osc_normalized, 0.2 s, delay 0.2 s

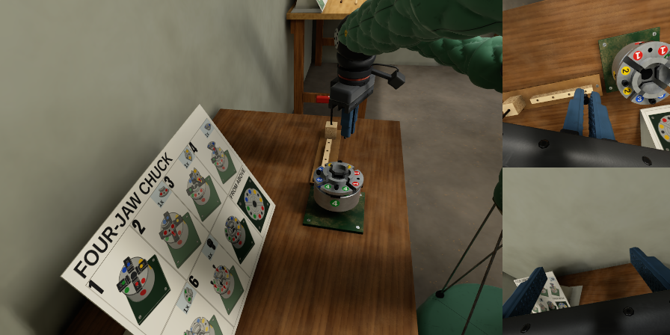R 552 -456 1308, 94 16 -29, 4 -93 -37, 110. L 535 -144 977, 0 0 -100, 64 77 0, 8. Camera 711 543 1416, 6 -79 -61, -100 -2 -8

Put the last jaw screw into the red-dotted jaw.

[-0.001, 0.002, 0.002, 0.000, 0.000, 0.000, -1.00, -0.021, 0.230, -0.034, 0.001, 0.000, 0.230, 1.00]
